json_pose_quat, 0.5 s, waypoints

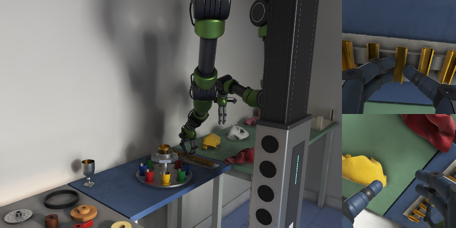R 390 -377 1003, 0 0 -100, -65 76 0, 47, tips 0 -33 146, 12 31 147, -12 31 147. L 462 -169 841, 0 0 -100, 100 0 0, 10, tips 0 14 145, 12 -13 147, -12 -14 146. Base. Camera -530 1118 1410, 64 -74 -21, -75 -66 1
{"right": {"position": [0.390, -0.377, 1.003], "rotation": [0.001, 0.345, -0.939, 0.000], "gripper": 0.047, "thumb": [0.000, -0.033, 0.146], "index": [0.012, 0.031, 0.147], "middle": [-0.012, 0.031, 0.147]}, "left": {"position": [0.462, -0.169, 0.841], "rotation": [0.002, -0.708, -0.706, 0.001], "gripper": 0.010, "thumb": [0.000, 0.014, 0.145], "index": [0.012, -0.013, 0.147], "middle": [-0.012, -0.014, 0.146]}, "base": [0.000, 0.000, 0.000]}

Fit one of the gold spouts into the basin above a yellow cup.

{"right": {"rotation": [0.001, 0.345, -0.939, 0.001], "index": [0.012, 0.032, 0.147]}, "left": {"position": [0.459, -0.142, 0.901], "rotation": [-0.102, -0.489, -0.866, 0.026], "gripper": 0.000, "thumb": [0.000, 0.003, 0.141], "index": [0.012, -0.004, 0.143], "middle": [-0.012, -0.007, 0.144]}}
